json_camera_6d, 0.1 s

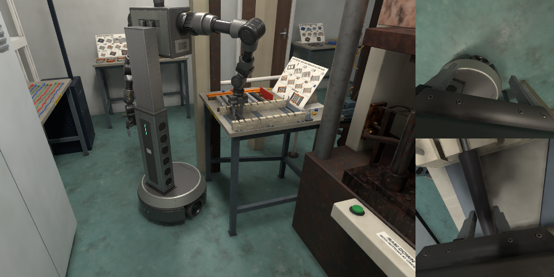R 182 -153 1603, 2 88 48, 96 -14 23, 36. L -610 -52 2180, 2 88 48, 49 -42 76, 110. Base. Camera 1549, -2 -88 -48
{"right": {"position": [0.182, -0.153, 1.603], "rotation": [-0.265, -0.460, 0.847, 0.964, -0.140, 0.225], "gripper": 0.036}, "left": {"position": [-0.610, -0.052, 2.180], "rotation": [-0.869, -0.218, 0.444, 0.494, -0.424, 0.759], "gripper": 0.110}, "base": [0.000, 0.000, 0.000]}

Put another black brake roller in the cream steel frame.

{"right": {"position": [0.182, -0.169, 1.597], "rotation": [-0.265, -0.460, 0.848, 0.964, -0.141, 0.225], "gripper": 0.036}, "left": {"position": [-0.610, -0.052, 2.181], "rotation": [-0.869, -0.218, 0.444, 0.494, -0.424, 0.759], "gripper": 0.110}, "base": [0.000, 0.000, 0.000]}
